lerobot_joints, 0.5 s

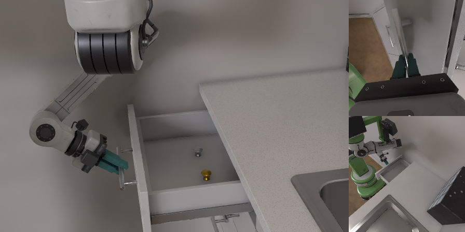R joints -76 79 -133 107 -104 105 103, 319 252 35, 79 -1 -62, 62 0 79, 12. Torso joints 432. Camera 332 -888 761, 10 88 -46, 99 -14 -5
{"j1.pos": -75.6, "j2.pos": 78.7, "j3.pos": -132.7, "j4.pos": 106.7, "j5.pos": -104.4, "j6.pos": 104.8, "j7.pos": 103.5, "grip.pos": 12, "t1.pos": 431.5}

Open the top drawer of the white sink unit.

{"j1.pos": -77.9, "j2.pos": 78.2, "j3.pos": -131.4, "j4.pos": 105.5, "j5.pos": -103.5, "j6.pos": 105.0, "j7.pos": 103.8, "grip.pos": 32, "t1.pos": 431.8}
